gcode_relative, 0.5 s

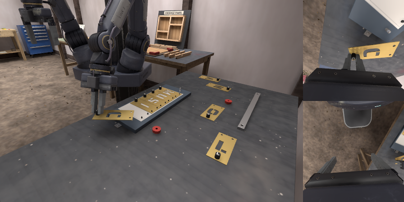R 382 -99 279, 0 0 -100, 0 100 0, 110. L 541 225 90, 39 0 -92, 0 100 0, 14. Base. Camera 920 524 372, -84 -24 -48, -27 96 0

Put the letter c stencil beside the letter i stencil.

T1 G91 G1 X0.1 Y0.3 Z0.0
T2 G91 G1 X-119.1 Y24.5 Z-6.2 A-0.2 B0.0 C-31.8 S0.0
